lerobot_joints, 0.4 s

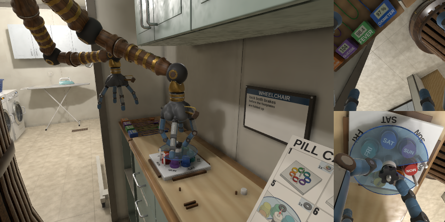R joints -54 64 116 92 -60 -68 166, 610 -202 115, -1 0 -100, -81 59 1, 41, tips 0 -31 179, 135 0 166, 0 29 179, -133 0 168. L joints 82 50 -113 120 44 -94 135, 483 293 200, 0 0 -100, 0 -100 0, 195, tips 0 110 179, 110 0 179, 0 -110 179, -110 0 179. Torso joints 713. Base. Camera 242 -894 457, 41 88 -25, 90 -43 -3
{"right_j1.pos": -54.4, "right_j2.pos": 63.6, "right_j3.pos": 116.3, "right_j4.pos": 91.9, "right_j5.pos": -60.4, "right_j6.pos": -67.9, "right_j7.pos": 166.4, "right_grip.pos": 21, "right_thumb_x.pos": 0.0, "right_thumb_y.pos": -30.8, "right_thumb_z.pos": 178.6, "right_index_x.pos": 134.7, "right_index_y.pos": 0.0, "right_index_z.pos": 166.3, "right_middle_x.pos": 0.2, "right_middle_y.pos": 29.5, "right_middle_z.pos": 178.6, "right_ring_x.pos": -132.7, "right_ring_y.pos": 0.0, "right_ring_z.pos": 167.8, "left_j1.pos": 81.7, "left_j2.pos": 49.6, "left_j3.pos": -113.0, "left_j4.pos": 119.6, "left_j5.pos": 44.5, "left_j6.pos": -93.6, "left_j7.pos": 134.9, "left_grip.pos": 100, "left_thumb_x.pos": 0.0, "left_thumb_y.pos": 109.7, "left_thumb_z.pos": 178.8, "left_index_x.pos": 109.8, "left_index_y.pos": 0.0, "left_index_z.pos": 178.8, "left_middle_x.pos": 0.0, "left_middle_y.pos": -109.8, "left_middle_z.pos": 178.8, "left_ring_x.pos": -109.8, "left_ring_y.pos": 0.0, "left_ring_z.pos": 178.8, "t1.pos": 713.5, "forward.pos": 0.0, "left.pos": 0.0, "turn_left.pos": 0.0}

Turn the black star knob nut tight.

{"right_j1.pos": -57.6, "right_j2.pos": 57.7, "right_j3.pos": 111.2, "right_j4.pos": 92.1, "right_j5.pos": -55.3, "right_j6.pos": -73.3, "right_j7.pos": 134.6, "right_grip.pos": 21, "right_thumb_x.pos": 0.0, "right_thumb_y.pos": -30.5, "right_thumb_z.pos": 178.5, "right_index_x.pos": 145.8, "right_index_y.pos": 0.0, "right_index_z.pos": 158.2, "right_middle_x.pos": 0.1, "right_middle_y.pos": 29.8, "right_middle_z.pos": 178.6, "right_ring_x.pos": -145.9, "right_ring_y.pos": 0.0, "right_ring_z.pos": 157.6, "left_j1.pos": 81.7, "left_j2.pos": 49.6, "left_j3.pos": -113.0, "left_j4.pos": 119.6, "left_j5.pos": 44.5, "left_j6.pos": -93.6, "left_j7.pos": 135.0, "left_grip.pos": 100, "left_thumb_x.pos": 0.0, "left_thumb_y.pos": 109.7, "left_thumb_z.pos": 178.8, "left_index_x.pos": 109.8, "left_index_y.pos": 0.0, "left_index_z.pos": 178.8, "left_middle_x.pos": 0.0, "left_middle_y.pos": -109.8, "left_middle_z.pos": 178.8, "left_ring_x.pos": -109.8, "left_ring_y.pos": 0.0, "left_ring_z.pos": 178.8, "t1.pos": 713.5, "forward.pos": 0.0, "left.pos": -0.1, "turn_left.pos": 0.0}
